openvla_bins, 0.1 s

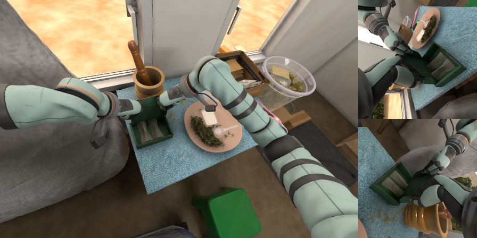R -46 -40 508, -23 26 94, -94 17 -28, 0, tips 14 33 104, 15 43 105, 6 38 53. L -152 -7 471, -29 28 92, -84 38 -38, 0, tips 13 -34 104, 14 -43 105, 6 -38 53. Base. Head -17 30. Camera 534, 15 -50 -85

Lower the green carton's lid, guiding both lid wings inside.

128 128 128 128 128 128 0 128 128 128 128 128 128 128 128 128 128 128 128 128 128 128 0 128 128 128 128 128 128 128 128 128 128 128 128 128 128
